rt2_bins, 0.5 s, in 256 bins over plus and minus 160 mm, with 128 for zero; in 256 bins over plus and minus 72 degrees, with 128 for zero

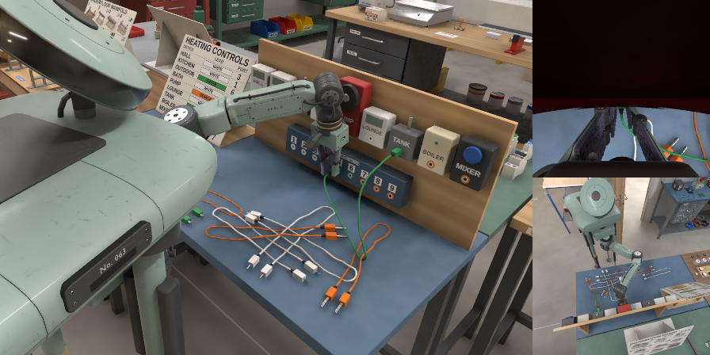R 799 -180 936, 24 -8 -97, -34 -94 0, 14. Base. Camera -258 -466 1558, 78 35 -52, 44 -90 5

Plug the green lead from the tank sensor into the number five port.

0 134 126 128 128 128 128 255 128 128 128
